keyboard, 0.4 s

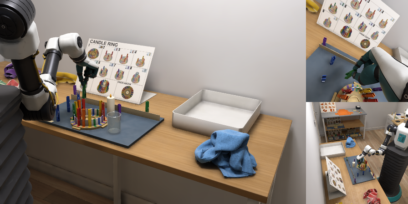R -284 427 1335, -11 99 8, 51 -1 86, 0, tips 15 40 123, 18 56 125, 6 44 65, -10 40 57, -21 40 52. Base. Camera 586, 1 36 93, 100 -3 0

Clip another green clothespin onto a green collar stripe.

> d49 r17 s38 i2 e1 l1 thumb 1 1 0 middle 0 2 -1 ring 1 1 -1 little -1 1 -1
